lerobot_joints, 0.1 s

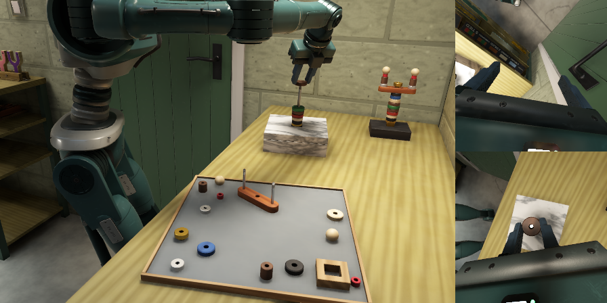R joints 91 20 -91 66 -65 71 -55, 559 -10 204, -6 50 -87, 99 12 0, 32. L joints -5 111 21 122 115 -91 37, 330 350 305, 0 0 -100, 0 100 0, 110. Torso joints 459. Base. Camera 220 -1041 436, 11 91 -40, 99 -12 1
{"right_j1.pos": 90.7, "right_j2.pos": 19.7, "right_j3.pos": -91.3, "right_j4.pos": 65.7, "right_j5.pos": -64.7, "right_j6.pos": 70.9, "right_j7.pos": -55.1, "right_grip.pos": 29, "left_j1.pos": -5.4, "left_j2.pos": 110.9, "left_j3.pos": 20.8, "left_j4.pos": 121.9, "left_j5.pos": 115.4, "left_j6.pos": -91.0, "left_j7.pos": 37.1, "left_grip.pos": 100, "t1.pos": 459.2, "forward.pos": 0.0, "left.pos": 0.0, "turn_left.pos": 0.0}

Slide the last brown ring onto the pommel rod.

{"right_j1.pos": 89.4, "right_j2.pos": 20.5, "right_j3.pos": -90.7, "right_j4.pos": 65.8, "right_j5.pos": -64.1, "right_j6.pos": 70.1, "right_j7.pos": -56.3, "right_grip.pos": 0, "left_j1.pos": -5.5, "left_j2.pos": 111.0, "left_j3.pos": 20.9, "left_j4.pos": 121.9, "left_j5.pos": 115.5, "left_j6.pos": -90.9, "left_j7.pos": 37.1, "left_grip.pos": 100, "t1.pos": 459.1, "forward.pos": -0.2, "left.pos": -0.1, "turn_left.pos": 0.0}
